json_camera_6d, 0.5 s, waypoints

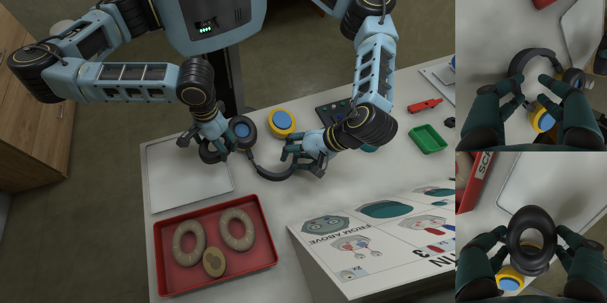R -32 -19 620, 12 49 86, -76 -51 40, 74, tips 19 -44 131, 19 46 131, -19 46 131, -19 -44 132. L 173 14 625, -43 29 85, -81 -53 -23, 20, tips 19 18 131, 19 -18 131, -19 -18 131, -19 18 131. Base. Camera 626, -13 -49 -86
{"right": {"position": [-0.032, -0.019, 0.620], "rotation": [-0.640, 0.703, -0.309, -0.758, -0.513, 0.403], "gripper": 0.074, "thumb": [0.019, -0.044, 0.131], "index": [0.019, 0.046, 0.131], "middle": [-0.019, 0.046, 0.131], "ring": [-0.019, -0.044, 0.132]}, "left": {"position": [0.173, 0.014, 0.625], "rotation": [-0.388, 0.795, -0.466, -0.814, -0.533, -0.232], "gripper": 0.020, "thumb": [0.019, 0.018, 0.131], "index": [0.019, -0.018, 0.131], "middle": [-0.019, -0.018, 0.131], "ring": [-0.019, 0.018, 0.131]}, "base": [0.000, 0.000, 0.000]}

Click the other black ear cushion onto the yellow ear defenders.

{"right": {"position": [0.099, -0.090, 0.641], "rotation": [-0.050, 0.869, -0.491, -0.990, 0.021, 0.139], "gripper": 0.072, "thumb": [0.019, -0.044, 0.131], "index": [0.019, 0.045, 0.131], "middle": [-0.019, 0.043, 0.131], "ring": [-0.019, -0.041, 0.132]}, "left": {"position": [0.174, 0.017, 0.630], "rotation": [-0.389, 0.790, -0.473, -0.810, -0.538, -0.233], "gripper": 0.020, "thumb": [0.019, 0.018, 0.131], "index": [0.019, -0.018, 0.131], "middle": [-0.019, -0.043, 0.135], "ring": [-0.019, 0.018, 0.131]}, "base": [0.000, 0.000, 0.000]}
